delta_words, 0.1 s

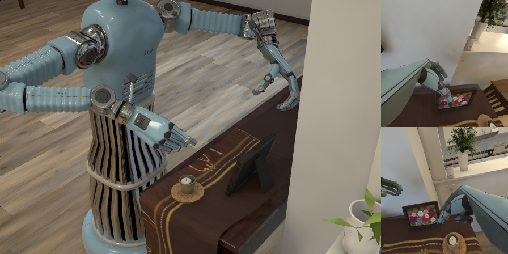R -29 680 1038, 58 64 50, 65 0 -76, 13, tips 17 63 127, 16 116 128, 7 69 82, -9 63 72, -20 61 62. L 213 623 1145, -60 69 -40, -74 -29 61, 70, tips 16 -46 128, 25 -132 127, 7 -132 127, -11 -133 123, -27 -136 107. Camera 875, -1 53 85, 100 2 0

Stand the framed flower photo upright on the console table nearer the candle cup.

done
